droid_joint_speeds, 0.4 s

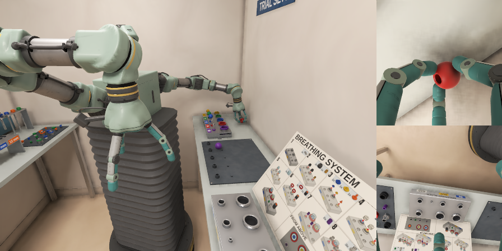R joints 5 121 3 110 -91 104 76, 330 -462 337, 0 0 -100, 0 100 0, 142, tips 0 -82 147, 71 41 147, -71 41 147. L joints 63 69 -73 66 -123 80 73, 497 620 31, 18 9 -98, -15 99 7, 28, tips 0 27 147, 11 -6 146, -23 -13 146. Torso joints 366. Base. Camera 578 -784 583, -31 87 -39, 95 31 -5

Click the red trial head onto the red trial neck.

[0.00, 0.00, 0.00, 0.00, 0.00, 0.00, 0.00, 0.00, 0.000, 0.000, 0.000, 0.000, 0.000, 0.000, 0.000, 0.000, 0.000, 0.11, -0.14, -0.05, -0.30, -0.02, 0.40, 0.22, 0.91, 0.000, 0.000, 0.000, 0.000, 0.000, 0.000, 0.000, 0.000, 0.000, 0.000, 0.000, 0.000, 0.000]
